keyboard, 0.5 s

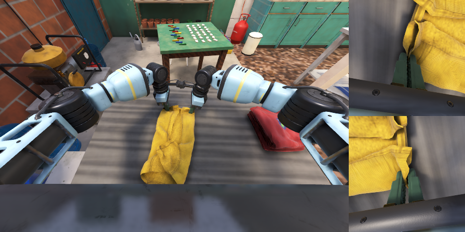R 89 486 389, -18 98 -5, 10 6 99, 7. L -38 487 408, 17 98 -8, -10 -7 -99, 3. Base. Head 0 54. Camera 503, 0 81 59, 100 0 0

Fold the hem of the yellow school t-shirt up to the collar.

R> a2 r38 s10 i2 L> a2 r39 s10 i2 e1 x2
